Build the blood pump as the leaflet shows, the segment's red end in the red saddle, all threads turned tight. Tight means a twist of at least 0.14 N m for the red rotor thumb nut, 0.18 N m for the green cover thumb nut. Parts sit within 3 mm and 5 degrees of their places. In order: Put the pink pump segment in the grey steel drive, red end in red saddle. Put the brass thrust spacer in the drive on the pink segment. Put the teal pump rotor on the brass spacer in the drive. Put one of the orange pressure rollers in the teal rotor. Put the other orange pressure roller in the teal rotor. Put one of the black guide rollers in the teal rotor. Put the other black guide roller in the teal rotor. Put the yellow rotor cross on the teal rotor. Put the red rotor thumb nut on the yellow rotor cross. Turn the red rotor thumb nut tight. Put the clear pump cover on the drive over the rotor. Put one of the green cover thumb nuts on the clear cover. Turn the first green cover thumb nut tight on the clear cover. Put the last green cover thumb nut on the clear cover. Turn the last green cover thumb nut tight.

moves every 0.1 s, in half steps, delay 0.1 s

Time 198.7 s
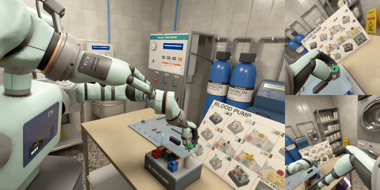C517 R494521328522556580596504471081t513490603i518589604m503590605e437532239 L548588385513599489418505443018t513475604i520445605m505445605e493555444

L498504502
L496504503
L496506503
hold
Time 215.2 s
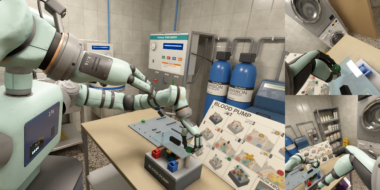C517 R494521329522556580596504471081t513490603i518589604m503590605e437532239 L549591386501600500434501575016t515476604i519444605m504451604e487573454

L496496499500500500500t492477491m501507497
hold
hold
Lt491477490
L496496499500500500500t497481492i499516494
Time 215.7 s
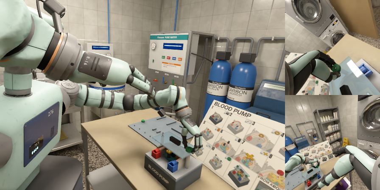C517 R494521328522556580596504471081t513490603i518589604m503590605e437532239 L549591386501600499433501574010t506471602i519445605m505452604e487573454

Lt511482493i499515495m499510495
Lt512489497
Li498513496m499509496
Lt511489496i498515496
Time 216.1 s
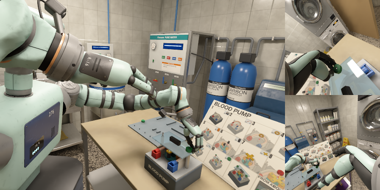C517 R494521328522556580596504471081t513490603i518589604m503590605e437532239 L550591386502600499433502574000t504460599i520447605m505455603e487573454

Lt510489495i498516495m499508496
Li498517494
L490498499t510490495i497517494m500508496
Lt509499499i498510497m501501499
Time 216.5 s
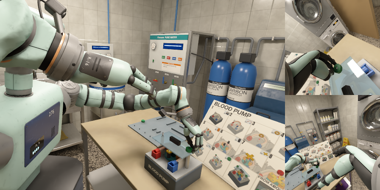C517 R494521328522556580596504471081t513490603i518589604m503590605e437532239 L550591386502600499433502574000t504460599i521447606m504455604e487573454

Lt506514503i499499499m501490502
Lt506523504i500493499m500482503
Lt508525504i500492499m500482502
Lt509521504i500493500m500490501
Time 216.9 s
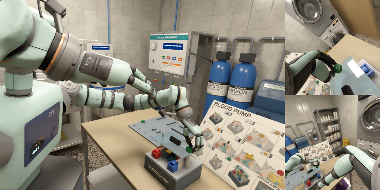C517 R494521328522556580596504471081t513490603i518589604m503590605e437532239 L550591386502600499433502574019t507474601i520443605m505443606e487573454

Lt505508502i500497500m500497500
Lt501500501
L500494500t500496500i500501500m500501499
L496476499500504502500
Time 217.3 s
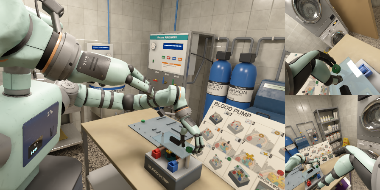C517 R494521328522556580596504471081t513490603i518589604m503590605e437532239 L549591386501600500433501574036t513486604i520438605m505437606e487573454

L488460504500502500500t500501500i500498500m500498499
L482464531499490494500t500501500m500498500
L476476560496478488500
L472488576496474484500t500500501
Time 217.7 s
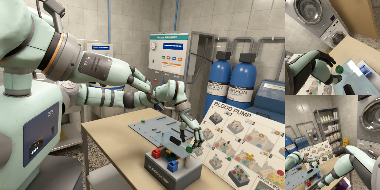C517 R494521328522556580596504471081t513490603i518589604m503590605e437532239 L547584390504600499430503571036t513485604i520437605m505436605e485570461

L469494585496470482500
L469498587496470482500
L469498585496470482500e438514567
L471498583496468482500e434516561
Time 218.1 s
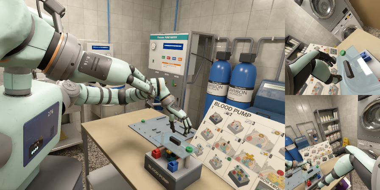C517 R494521328522556580596504471081t513490603i518589604m503590605e437532239 L541584408518598498417517554036t513485605i520437605m505436606e471573478

L470500581496468482500
L471504583496468484500
L470508581494468487500
L472510578496468488500
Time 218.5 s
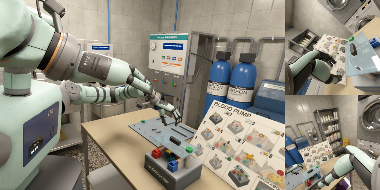C517 R494521328522556580596504471081t513490603i518589604m503590605e437532239 L535584426531595500410530531036t513485605i520437605m505436606e455574491

L472514576496466488500
L474516574495464491500
L474518574495464493500
L476520574497464492500e450510515
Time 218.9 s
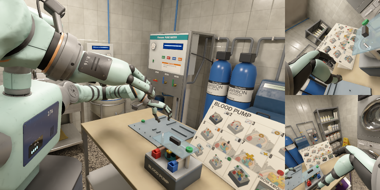C517 R494521328522556580596504471081t513490603i518589604m503590605e437532239 L529588443538592505408538505036t513485605i520437605m505436606e440573497

L476520574497464494500e453514512
L474520574495464495500e453510510
L474520574495464495500
L474522578494464497500
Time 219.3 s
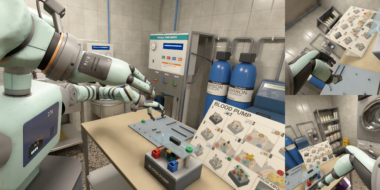C517 R494521328522556580596504471081t513490603i518589604m503590605e438532239 L525592458541591511411542483036t513485605i520437605m505436606e432575499

L474526580490464499500
L473528584486466504500
L473530586485468508500
L473532586483468510500
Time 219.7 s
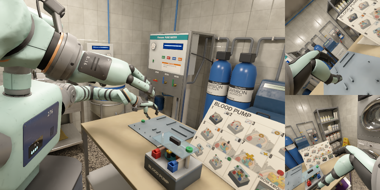C517 R494521328522556580596503471081t513490603i518589604m503590605e438532239 L519599478537592514420539454036t513485605i520437605m505436606e419576501

L475532584480470513500
L475532582478474515500
L475532584478474515500
L475532584480474515500
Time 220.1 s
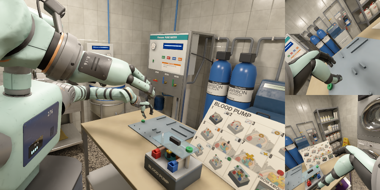C517 R494521329522556580596504471081t513490603i518589604m503590605e438532239 L513607497525597505429522433036t513485605i520437605m505436606e413576501

L474530578480476515500
L477526568481478513500
L481520555487482510500
L487512538493488505500
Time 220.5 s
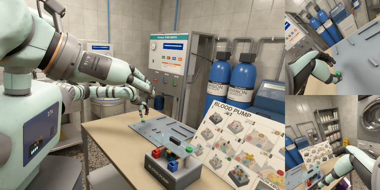C517 R494521329522556580596503471081t513490603i518589604m503590605e438532239 L508614513515599494441504420036t513485605i520437605m505436606e412576501

L492504519496492503500
L495500507498496502500
hold
hold
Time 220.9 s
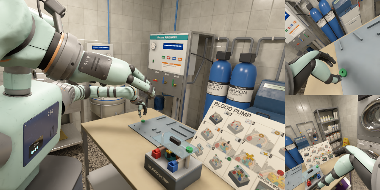C517 R494521329522556580596503471081t513490603i518589604m503590605e438532239 L506615517513599491445500417036t513485605i520437605m505436606e412575501

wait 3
L499496496
hold
hold
L498498498
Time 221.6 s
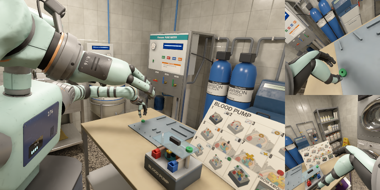C517 R494521329522556580596503471081t513490603i518589604m503590605e438532239 L507615517513599491445500417036t513485605i520437605m505436606e413575501

L500512498
L503526496
L503528496
L501526496
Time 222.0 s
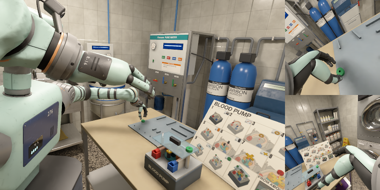C517 R494521329522556580596503471081t513490603i518589604m503590605e438532239 L507620516513599491445500417036t513485605i520437605m505436606e413578500

L501524496
L502518498
L498508498
L498500498
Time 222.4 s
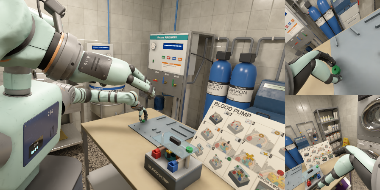C517 R494521329522556580596503471081t513490603i518589604m503590605e438532239 L508625516513599491445500417036t513485605i520437605m505436606e414581500

hold
Lt500497500i500503500m500504500
Lt500494500i500505500m500506500
hold
Lt500495500i500505500m500506500
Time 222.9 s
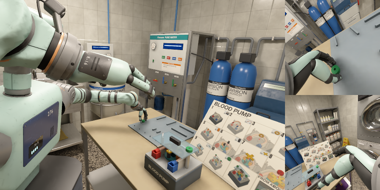C517 R494521329522556580596503471081t513490603i518589604m503590605e438532239 L508625516513599491445500417029t513482605i520440605m505440606e414581500

Lt500495500i500505500m500506500
Lt500495500i500505500m500506500
Lt500500499i500505500m500501499
Lt500498499i499500500m500502499
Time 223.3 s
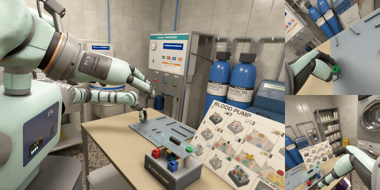C517 R494521329522556580596503471081t513490603i518589604m503590605e438532239 L508625516513599491445500417021t513478605i520445605m505445606e414581500

Lt500491498i499502499m500505498
Lt501484496i499504498m500507497
Lt501482495i499507498m499509497
Li499507498
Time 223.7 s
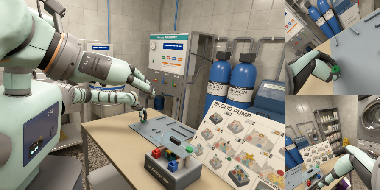C517 R494521329522556580596503471081t513490603i518589604m503590605e438532239 L508625516513599491445500417019t513477604i520445605m506445605e414581500

hold
hold
L498480498i499507498
L497460496
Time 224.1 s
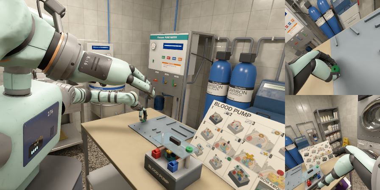C517 R494521329522556580596503471081t513490603i518589604m503590605e438532239 L508625516513599491445500417018t513476604i520446605m504446606e414580500

L500446484500502500500
L505438465500504500500
L510444438500506500500
L515454415500510500500
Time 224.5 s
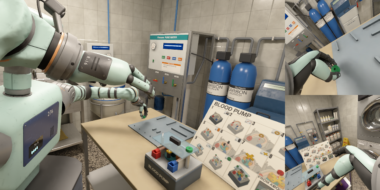C517 R494521329522556580596503471081t513490603i518589604m503590605e438532239 L509613510513599491443500418018t513476604i520446605m504446606e415574501

L516460405500510500500
L515460403500510500500
L516460405498510500500
L516460405498510500500
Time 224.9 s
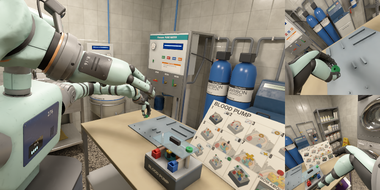C517 R494521329522556580596503471081t513490603i518589604m503590605e438532239 L513605490512599491437501422018t513476604i520446605m504446606e424567502

L516460405500510500500
L515460403500512500500t499485495
L515460403498512500500
L517460403498510500500e578512478
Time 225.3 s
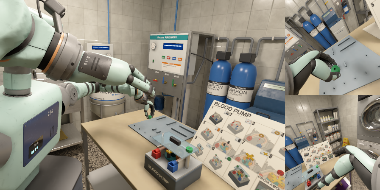C517 R494521329522556580596503471081t513490603i518589604m503590605e438532239 L516597469511599491431501427018t513476604i520446605m504446606e437563500

L518460405498510500500e581512471
L516460405498510500500e582502465
L515460403500510498500e583496459
L515464403500512498500e582492453
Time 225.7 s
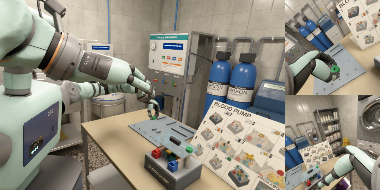C517 R494521329522556580596503471081t513490603i518589604m503590605e437532239 L521589448511599489426501432018t512476604i520446605m504446606e455564492

L515470401498512500500e582488447
L517480401498510500500e579490441
L517488403500510500500e569484442
L514496409500510500500e559480442
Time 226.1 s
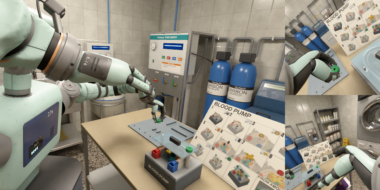C517 R494521328522556580596504471081t513490603i518589604m503590605e438532239 L525584426510599489421501439018t512476604i520446605m504446606e473560480

L507506434498508498500
L503512461t502485496m501510496
L500508484498502500500
hold
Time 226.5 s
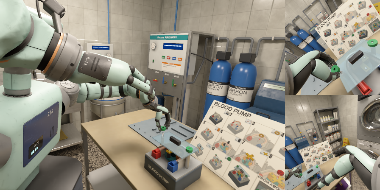C517 R494521328522556580596503471081t513490603i518589604m503590605e437532239 L527586413509599488418501442018t512476604i520446605m505446606e479560473

L498498502
hold
hold
hold
